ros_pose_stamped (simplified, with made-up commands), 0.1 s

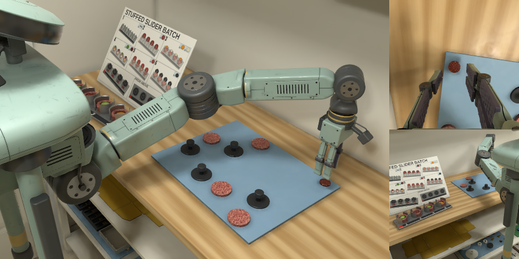R 799 -316 67, 0 0 -100, -99 -11 0, 46. Base. Camera -61 -776 757, 54 64 -54, 77 -64 2
pose: {position: {x: 0.7989, y: -0.3163, z: 0.0671}, orientation: {x: 0.744, y: -0.669, z: 0.000, w: 0.001}}
gripper: {position: 0.0464}
base: {forward: 0.0000, left: 0.0000, turn_left: 0.000}

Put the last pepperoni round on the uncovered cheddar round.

pose: {position: {x: 0.7989, y: -0.3163, z: 0.0591}, orientation: {x: 0.743, y: -0.669, z: 0.000, w: 0.000}}
